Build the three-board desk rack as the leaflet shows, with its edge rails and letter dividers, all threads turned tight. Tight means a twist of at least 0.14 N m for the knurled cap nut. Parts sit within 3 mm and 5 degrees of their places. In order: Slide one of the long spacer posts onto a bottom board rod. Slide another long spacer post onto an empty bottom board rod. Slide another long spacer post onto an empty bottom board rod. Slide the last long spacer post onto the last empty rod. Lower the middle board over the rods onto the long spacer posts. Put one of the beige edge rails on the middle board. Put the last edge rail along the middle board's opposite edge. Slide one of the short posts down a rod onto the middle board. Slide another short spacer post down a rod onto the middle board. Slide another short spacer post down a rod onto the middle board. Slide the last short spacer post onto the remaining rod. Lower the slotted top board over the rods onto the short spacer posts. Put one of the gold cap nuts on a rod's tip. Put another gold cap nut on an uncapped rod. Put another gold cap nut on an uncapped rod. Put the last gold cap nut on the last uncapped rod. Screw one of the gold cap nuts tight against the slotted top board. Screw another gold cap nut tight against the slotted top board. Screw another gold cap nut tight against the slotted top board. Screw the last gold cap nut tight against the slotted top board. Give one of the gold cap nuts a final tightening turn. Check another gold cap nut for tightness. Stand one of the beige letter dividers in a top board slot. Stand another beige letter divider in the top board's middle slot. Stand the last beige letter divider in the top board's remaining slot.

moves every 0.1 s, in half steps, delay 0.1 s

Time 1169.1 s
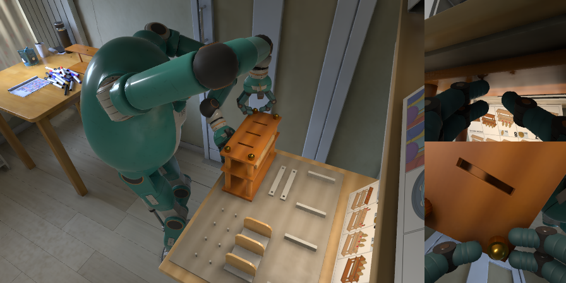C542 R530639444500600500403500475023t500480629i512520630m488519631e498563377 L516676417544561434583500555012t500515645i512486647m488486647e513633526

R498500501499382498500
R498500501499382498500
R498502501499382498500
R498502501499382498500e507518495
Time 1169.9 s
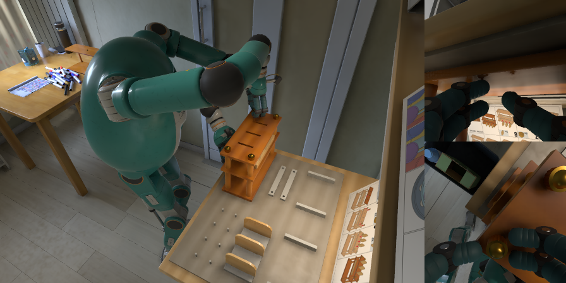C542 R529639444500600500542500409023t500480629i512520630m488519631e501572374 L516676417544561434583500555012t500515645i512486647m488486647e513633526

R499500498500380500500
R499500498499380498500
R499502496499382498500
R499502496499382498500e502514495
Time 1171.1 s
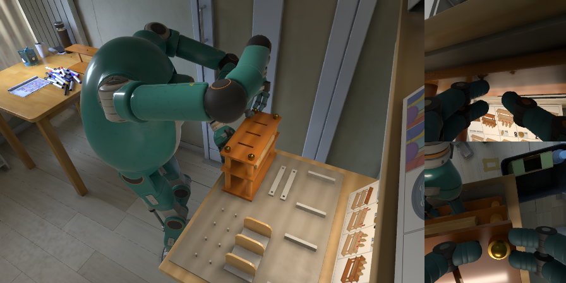C542 R529639443500600500560500580023t500480629i512520630m488519631e502580372 L516676417544561434583500555012t500515645i512486646m488486647e513633526

Rt500505500i500496500m500496500
Rt500506500i500495500m500495500
R502500499500504500500m500495500 Li500495502
R502500499501508502500t500501500i500498500m500499500
R500502500501510502500t500500499i500499499m500499499
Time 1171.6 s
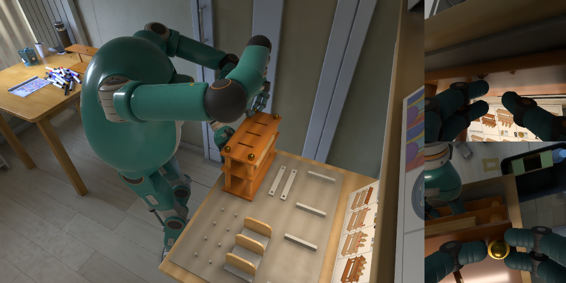C542 R529639443500600500563500578013t500485629i512516631m488515631e502580372 L516676417544561434583500555012t500515645i512485646m488486647e513633526

R500502500500514500500t500504497i500496498m500496498
R500500500500526500500t500503498i500497498m500497498
R500500500500562500500t500504499i500496499m500496499
R500500500500596500500t500504498i500495498 Li500496502
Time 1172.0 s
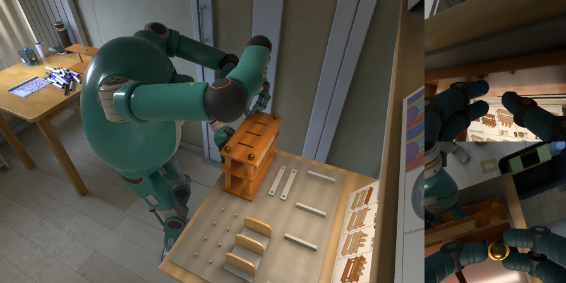C542 R529639443500600500580500560011t500486628i512515630m488513630e502579373 L516676417544561434583500555012t500515645i512485646m488486647e513633526

R498498501501612502500m500496499e497480503
R498500501501616502500t500505497i500495497m500496498
R501500502501618502500t500506497i500493497m500495498
R501500502501618502500
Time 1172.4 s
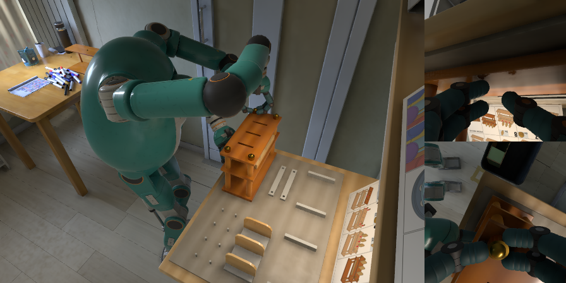C542 R529639444500600500598500480010t500486628i512514630m488513630e502576373 L516676417544561434583500555012t500515645i512486646m488486647e513633526

R501500502501616502500e496478506
R501500502501616502500
R503500501501616502500t500505498i500494497m500496498
R503500501501616502500
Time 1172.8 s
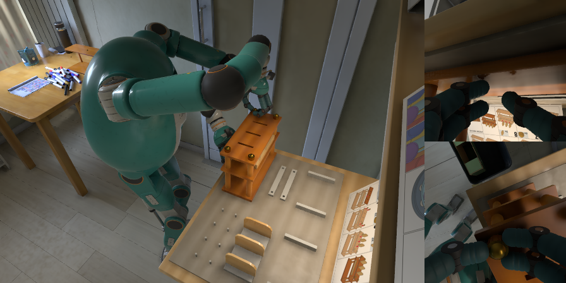C542 R529639444500600500549500413010t500486628i512514630m488512630e501572375 L516676417544561434583500555012t500515645i512486646m488486647e513633526

R503500501501616502500t500504498m500497498e494478507
R503500501501618502500i500495498
R502500499501616502500
R504500499501616502500 Li500496502
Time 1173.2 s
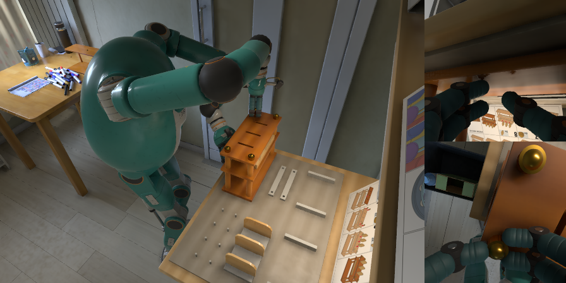C542 R529639444500600500466500406010t500486629i512514630m488513630e500568376 L516676417544561434583500555012t500515645i512486647m488486647e513633526

R504500499501616502500t500504499e493476509
R504500499500616500500
R504498499500616500500i500496498
R501500497501618502500t500503498
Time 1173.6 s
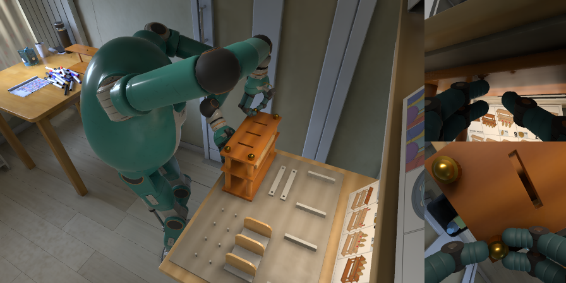C542 R530639444500600500406500465010t500486629i512514631m488513630e498563378 L516676417544561434583500555012t500515645i512486647m488486647e513633526

R501500497501616502500m500497498
R501500497501616502500e491474510 Li500495502
R501498497501616502500
R501498497501616502500
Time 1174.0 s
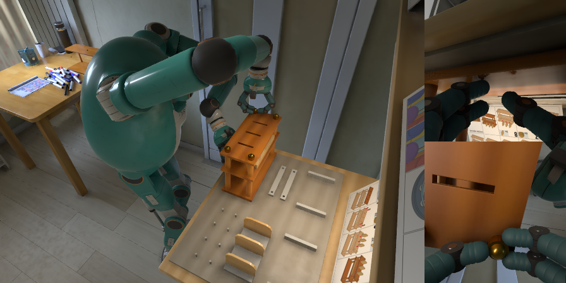C542 R530639443500600500412500548010t500486629i512514630m488513630e497558380 L516676417544561434583500555012t500515645i512486647m488486647e513633526

R501498497501616502500
R499498498501616502500m500496498e487470516
R500498500501616502500
R500498500501610502500i500495497
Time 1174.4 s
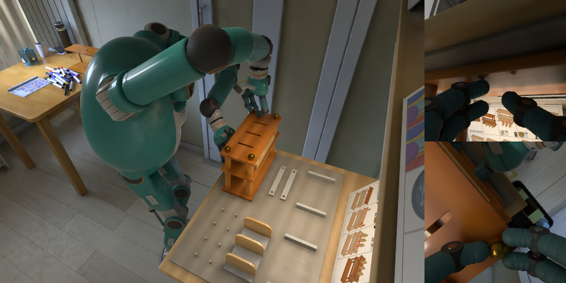C542 R530639443500600500479500598010t500486629i512514631m488513630e494553383 L516676417544561434583500555012t500515645i512486647m488486647e513633526

R502498499500570500500
R502498499
R502498499500504500500
hold
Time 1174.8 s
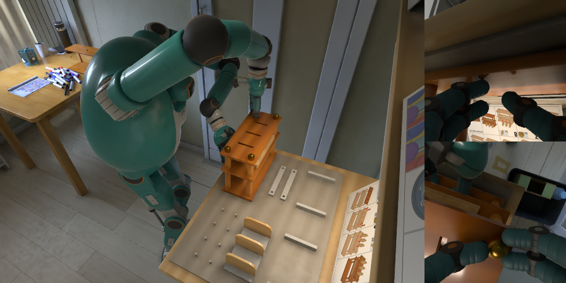C542 R529639443500600500510500599010t500486629i512514631m488513630e493551384 L516676417544561434583500555012t500515645i512486647m488486647e513633526

R502498499500498500500t500502499i500497498m500498499
R502498499500492500500t500501500i500499500m500499500
R502498499500480500500t500499500i500501500m500501500
R502500499500444500500t500498500i500502500m500502500
R502500499499404498500t500496500i500504500m500504500
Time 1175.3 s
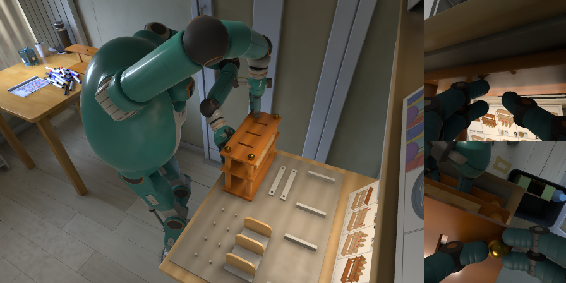C542 R530639443500600500498500600012t500485629i512515631m488513631e494552383 L516676417544561434583500555012t500515645i512486647m488486647e513633526

R502502499499386498500t500495500i500504500m500505500
R502500499499382498500m500505500e509524486
R500500500500382500500
R501500502499382498500i500501499
